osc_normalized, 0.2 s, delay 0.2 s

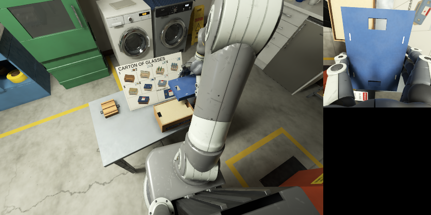R 501 -163 174, -8 16 -98, 99 15 -6, 150, tips 0 -93 176, 30 80 178, 0 80 178, -30 80 178. Base. Camera 7 140 772, 52 -13 -84, -24 -97 0

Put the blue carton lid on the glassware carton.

[-0.054, 0.268, -0.025, 0.013, 0.019, -0.002, -0.77, 0.000, 0.000, 0.000, 0.000, 0.000, 0.000, 0.000, 0.000, 0.000, 0.000, 0.000, 0.000, 0.000, 0.000, 0.000]
